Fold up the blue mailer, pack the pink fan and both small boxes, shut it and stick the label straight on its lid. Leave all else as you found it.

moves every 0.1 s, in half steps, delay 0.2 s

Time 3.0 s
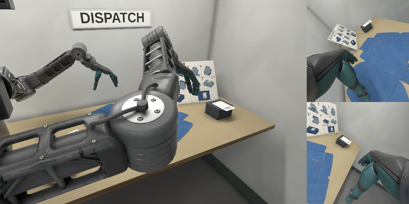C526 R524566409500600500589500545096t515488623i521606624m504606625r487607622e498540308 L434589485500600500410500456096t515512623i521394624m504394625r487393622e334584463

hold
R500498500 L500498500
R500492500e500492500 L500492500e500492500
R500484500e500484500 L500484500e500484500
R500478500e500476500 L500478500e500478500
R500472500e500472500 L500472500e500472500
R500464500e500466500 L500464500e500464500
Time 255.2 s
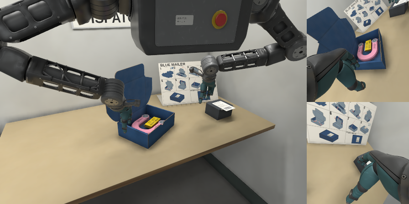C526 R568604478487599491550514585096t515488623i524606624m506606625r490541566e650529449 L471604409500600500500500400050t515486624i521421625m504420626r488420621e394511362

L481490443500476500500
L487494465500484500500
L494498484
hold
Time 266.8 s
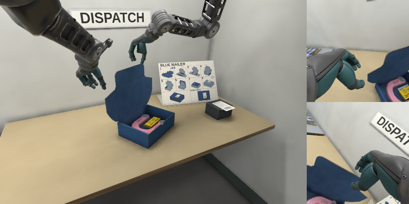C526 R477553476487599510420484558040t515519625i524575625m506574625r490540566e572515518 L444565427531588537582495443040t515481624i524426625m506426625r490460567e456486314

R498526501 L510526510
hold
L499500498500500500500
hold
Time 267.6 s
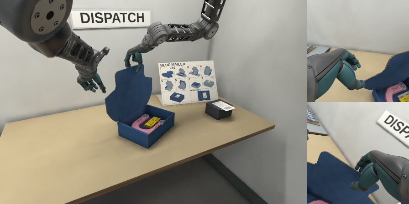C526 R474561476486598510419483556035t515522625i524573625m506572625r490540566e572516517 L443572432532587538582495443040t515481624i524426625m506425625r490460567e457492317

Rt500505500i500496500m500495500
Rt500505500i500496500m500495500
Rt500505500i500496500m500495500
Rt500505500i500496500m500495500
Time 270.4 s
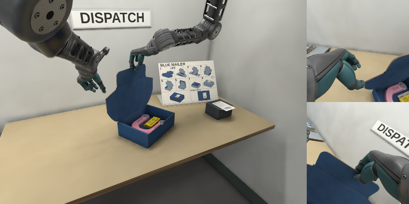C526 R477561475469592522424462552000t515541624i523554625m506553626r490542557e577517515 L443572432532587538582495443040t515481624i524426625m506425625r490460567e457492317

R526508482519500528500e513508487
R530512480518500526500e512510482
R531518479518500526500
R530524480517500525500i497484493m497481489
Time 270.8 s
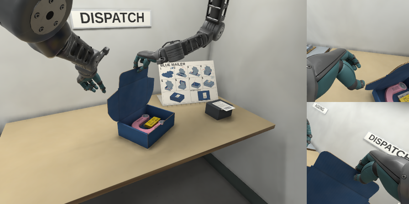C526 R482562472451580534434440545000t515542624i523555625m507554627r490543556e580518512 L443572432532587538582495443040t515481624i524426625m506425625r490460567e457492317

R527532479516500523500
R525544480511500516500
R523552484506500508500t503522490i498488495m498486492
R515544490t501506498i499495498m499494497
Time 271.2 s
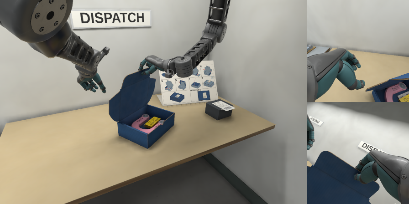C526 R488565467438565543446424538000t514545623i523556626m507556627r490543556e582521507 L443572433532587538582495443040t515481624i524426625m506425625r490460567e457492317

R507528495498500494500t500498500i500501500m501500500 L500500500
R504518499496500491500t501497499i500504500m501503500
R504516499493500490500t501500499i500501500m501500500
R503516498492500488500t500498500i500502500m500501500
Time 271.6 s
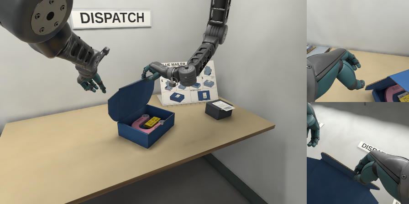C526 R490571466438566542445425538002t514540624i523558626m507558627r490543556e582522505 L443572433532587538582495443040t515481624i524426625m506425625r490460567e457492317

R506514498494500487500t500493501i500507500m500507499r500499502
R506512498494500487500t500489500i500511499m500511498r500499503
R506514498491502487500t500493500i500507499m499506498r500498508
R504514499491502487500t500491501i500508500m498506499r500499507
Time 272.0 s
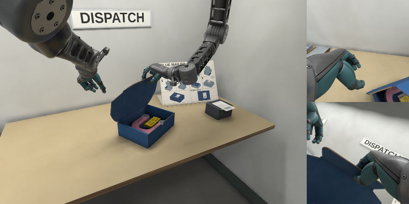C526 R492573464443573539440431541015t515534624i523565625m508565626r490542557e584522505 L443572432532587538582495443040t515481624i524426625m506425625r490460567e457492317

R506514498491500487500t500492500i500506500m499504499r500499506e499496506
R506518498490500485500t500493500i500504500m499502499r500499506e498496508
R504520499489500484500t500493500i500504500m499501499r499500507 L500500500
R503528501486500480500r499500507
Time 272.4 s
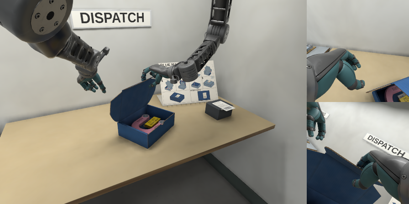C526 R493576463450580534434440546035t515525624i523575625m507575625r490540564e584521506 L443572433532587538582495443040t515481624i524426625m506425625r490460567e457492317

R502538503484500477500t500496500i500502500m500499500
R494544509486500480500m500498500r500500503
R488544511491500487500i500497500m500499500r500500503
R485538510494500492500r501499501
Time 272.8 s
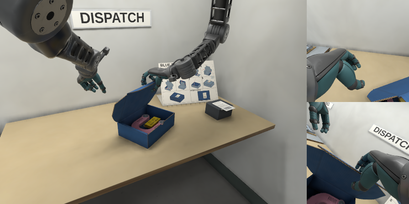C526 R494582463462589526427454550043t515519624i523578625m506575625r489541569e584521506 L443572432532587538582495443040t515481624i524426625m506425625r490460567e457492317

R486532512t501509500m500497500r501499500
R488524508t502520497i499492499m500491498r500500497
R493512505t502530493i499487497m500486496r500500497
Rt502527493i499486497m500485495r500500497
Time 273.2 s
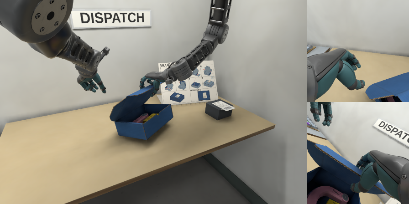C526 R492587465465591524425457551037t516523623i523576625m506576625r489543567e583521506 L444572432532587538582495443040t515481624i524426625m506425625r490460567e457492317

Rt500511498i499489498m500489497r500500497
Rt499495503i500499500m500498500
Rt498488504i500503500m500502500r500500497
Rt499488503i501504500m500503500r500500497
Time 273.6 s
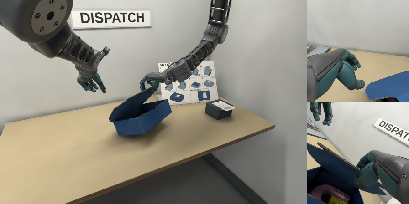C526 R492588465465591524425458551020t515534621i523570624m506569624r489543564e583521506 L443572432532587538582495443040t515481624i524426625m506425625r490460567e457492317

Rt499492502i501504501m500503501
Rt500494501i500504501m500502501r500500497
Rm500502501r500499498
Rt501498500i500502500r500498499
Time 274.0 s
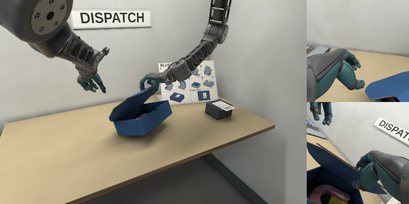C526 R492588465465591524425458551037t514522624i524575625m506574625r489544561e583521506 L443572432532587538582495443040t515481624i524426625m506425625r490460567e457492317

Rr501497500
Rt500501500m500499500r501497501
Rt500507500i500498500m500497499r500498500
R497502502t501513499i499495500m500495499r500499499
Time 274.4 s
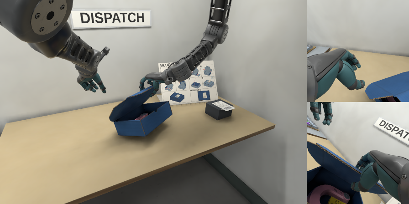C526 R492588465465591524425458551042t515518624i524577625m506575625r490542561e583521506 L443572432532587538582495443040t515481624i524426625m506425625r490460567e457492317

R495500503t501515498i499494500m500494499r500500498
R495496506t501511498i500496499m500495499r500501498
R495494506500502500500t500502500i500499500m500498500
R493494505t499496501i500502500m500500499r500500498
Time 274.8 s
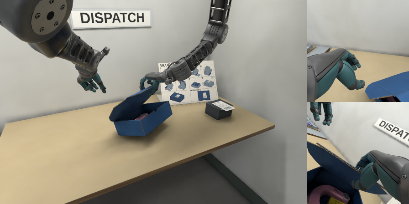C526 R491587465465591524425458551030t516528623i523573625m506573625r490544560e583521506 L443572432532587538582495443040t515481624i524426625m506425625r490460567e457492317

R493494505t499494501i500503500m500501500r500499499
R495492506t500496501m500501500r500498499
R495492506t500497500i500502500m500501500r500497501
R495492506r501498502
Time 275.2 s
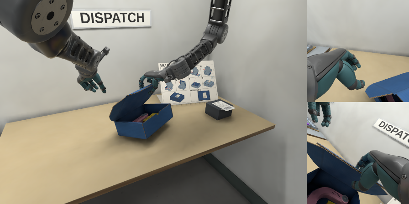C526 R491585465465591524425458551038t515521624i523576625m506574625r489544558e583521507 L443572432532587538582495443040t515481624i524426625m506425625r490460567e457492317

R493492507t500501500r501498503e493498507
R493492507t501507500i500498500m500498500r500499502
R493492505t501511499i500496500m500496500r500499500
R497494502t501513498i500495499m500495499r500500498
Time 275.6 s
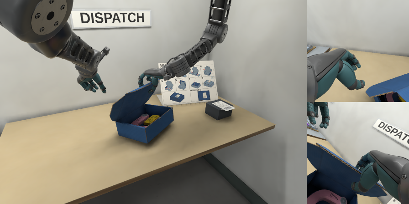C526 R490582466465591524425458551037t515522624i523576625m506574625r490542560e582520508 L443572432532587538582495443040t515481624i524426625m506425625r490460567e457492317

Rt500495501i500499500m500501501r500499504
Rt500491502m500503501r500498506
Rt500490502r500498507
R500500500500500500500t500495500r500499506
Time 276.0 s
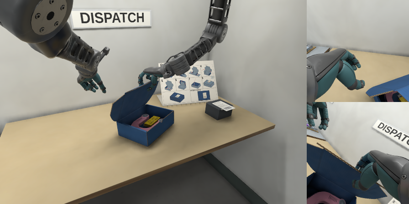C526 R490581466465591524425458551040t515518625i523573625m506574625r490541562e582520508 L443572432532587538582495443040t515481624i524426625m506425625r490460567e457492317

Rr500499506
Rt500501500r500499506
Rr500499505
Rt500503500r500499503
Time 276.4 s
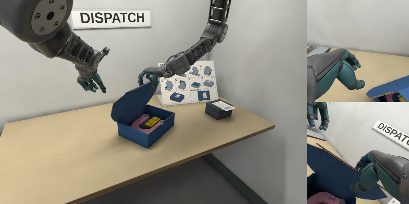C526 R490581466465591524425458551044t515515624i523574625m506575626r490540568e582520508 L443572432532587538582495443040t515481624i524426625m506425625r490460567e457492317

R495504503t500504500
R491504508
R490502510498502501500t501504500
R493500507t501504500r501499501
Rt501504500r501499500
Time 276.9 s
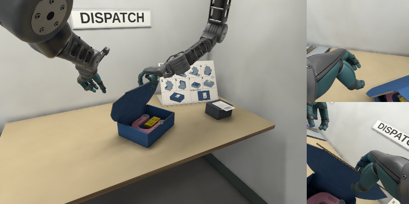C526 R489580466465591524425458551042t515517625i523574625m506575626r490540569e582520509 L443572432532587538582495443040t515481624i524426625m506425625r490460567e457492317

hold
Rt500503500r500499499
hold
Rt500503500r500499498
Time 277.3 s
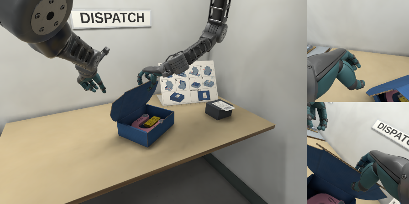C526 R489580467465591524425458551040t515519625i523574625m506575626r490540569e582520509 L443572432532587538582495443040t515481624i524426625m506425625r490460567e457492317

R498502504t500499500i500505501m500504500
R498500504t501498500i500505501r500499497
R499496503500502500500t501498500i500504500
R501492502t500499500r500499497
R500490500t500499500
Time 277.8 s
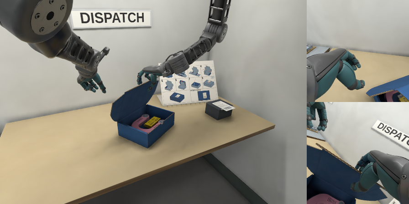C526 R489579467465591524425458551047t516516625i523578626m506578626r490539566e582520509 L443572432532587538582495443040t515481624i524426625m506425625r490460567e457492317

R500488500r500500499
R507482495499500498500r500501501
R518470488495500493500
R526462482493500490500
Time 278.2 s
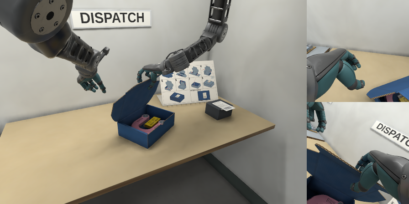C526 R489577466466591523425458552048t516516625i523579625m506578626r490539565e583520509 L443572432532587538582495443040t515481624i524426625m506425625r490460567e457492317

R530460480492500488500
R530458480493500490500e509496506
R528458481493500490500
R525464483493500490500
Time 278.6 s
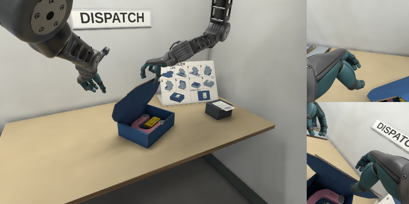C526 R496568462473594518422467554048t516516625i523579625m506578626r490540566e586519510 L443572432532587538582495443040t515481624i524426625m506425625r490460567e457492317

R520474486494500492500
R513484491498500494500
R505492497
hold
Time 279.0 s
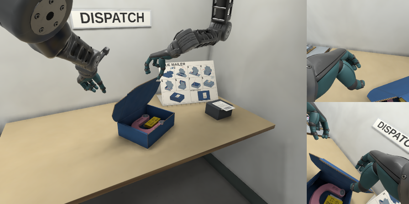C526 R501562459479597515420474555048t516516625i523579625m506578626r490540566e588518510 L443572432532587538582495443040t515481624i524426625m506425625r490460567e457492317

hold
R488494503498500497500t499501500m500499500 L516504491502500503500
R474486508495500493500t500505499i500498499m500497499r500500499 L534508482506500508500
R463478513493500490500t500501500i501500500m500499500r499500500 L552514474509500513500
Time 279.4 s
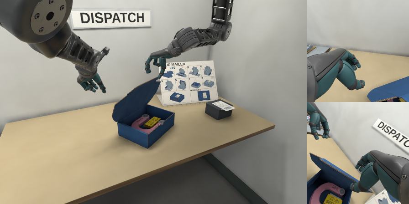C526 R500561459480597514420475555047t515516625i523579625m506578626r490540566e587519510 L444572432531587539582496443040t515481624i524426625m506425625r490460567e458492316

R456476518491500487500i500499500 L560520471510500515500t500496500i500505500m500504500
R453472520490500485500e458500507 L559532479509500513500
R453470520490500485500e454500507 L550542495508500512500t500496500i500505500m500504500
R451470521491500487500r501500500e453502503 L535554515t500497500m500504500
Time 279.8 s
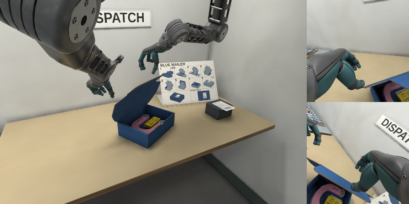C526 R491556462489599508418486556045t515517624i524578625m506577626r489540566e581519511 L456576427523586545582508444034t515478624i524430625m506428625r490460567e473497310

R454474517491500487500e456502499 L523560526m500501500r500500499
R460478515493500490500e463502499 L509546528t501488498i499506499m500505499r500500497
R474484511495500493500e474500498 L508532519t500498500i500501500m500501500r500500499
R488492503e487500499 L505518507t500491498i500505499m500506499r500500499
